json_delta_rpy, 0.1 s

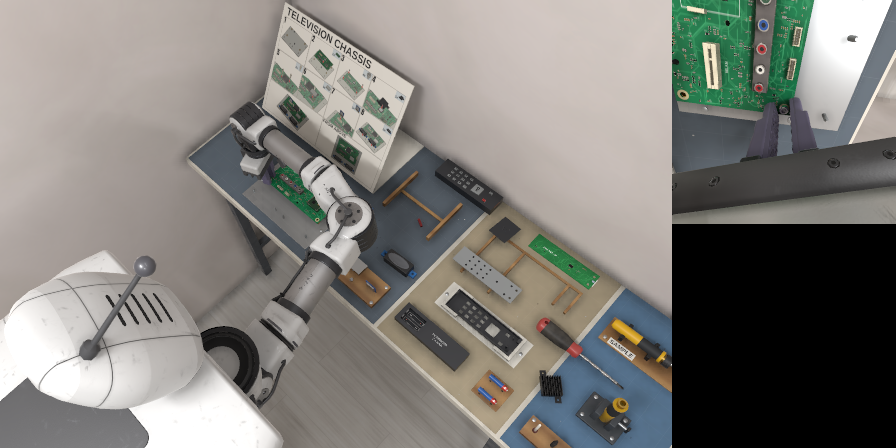R 638 413 29, 0 -1 -100, -93 -36 0, 14. Base. Camera 245 -395 1282, 28 41 -87, 70 -71 -10

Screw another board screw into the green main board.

{"arm": {"position": {"x": 0.0, "y": 0.0, "z": 0.7}, "rotation": {"roll": 0.1, "pitch": 0.2, "yaw": 12.6}}}
